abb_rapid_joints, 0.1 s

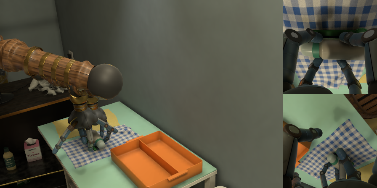R joints 52 80 -127 134 55 -73 2, 410 -181 128, 0 0 -100, 2 100 0, 54, tips 0 -37 179, 146 0 157, 0 37 178, -146 0 157. L joints 31 46 -100 101 45 -90 28, 517 -21 36, 0 0 -100, -69 72 0, 64, tips 0 43 179, 38 3 177, -2 -40 178, -44 -5 178. Torso joints 485. Base. Camera 31 -1411 900, 44 80 -40, 86 -51 -7
T_ROB_R: MoveAbsJ [52.3,79.7,-126.8,133.9,55.3,-72.8,2.0], vmax, fine, tool0;
T_ROB_R: g_MoveTo 54.4;
T_ROB_R: Set_thumb [0.0,-37.0,178.8];
T_ROB_R: Set_index [146.1,0.2,157.5];
T_ROB_R: Set_middle [-0.3,37.1,178.5];
T_ROB_R: Set_ring [-146.2,0.1,157.4];
T_ROB_L: MoveAbsJ [31.3,45.8,-100.2,101.1,44.9,-90.3,27.6], vmax, fine, tool0;
T_ROB_L: g_MoveTo 63.5;
T_ROB_L: Set_thumb [0.0,43.4,179.0];
T_ROB_L: Set_index [38.4,3.3,177.2];
T_ROB_L: Set_middle [-2.2,-39.7,177.7];
T_ROB_L: Set_ring [-43.8,-4.8,178.2];
Set_torso [485.1];
Set_base [0.0,0.0,0.0];

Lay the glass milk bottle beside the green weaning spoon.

T_ROB_R: MoveAbsJ [52.3,79.8,-126.7,133.7,55.4,-72.7,1.8], vmax, fine, tool0;
T_ROB_R: Set_index [145.9,0.2,157.6];
T_ROB_R: Set_middle [-0.3,37.2,178.4];
T_ROB_R: Set_ring [-145.5,0.0,157.6];
T_ROB_L: MoveAbsJ [31.1,45.6,-100.3,100.5,44.8,-89.9,27.3], vmax, fine, tool0;
T_ROB_L: g_MoveTo 49.7;
T_ROB_L: Set_thumb [0.0,42.5,178.5];
T_ROB_L: Set_index [37.4,2.9,176.7];
T_ROB_L: Set_middle [-1.7,-38.7,177.2];
T_ROB_L: Set_ring [-42.3,-3.7,177.8];
Set_base [-0.1,-0.1,0.0];
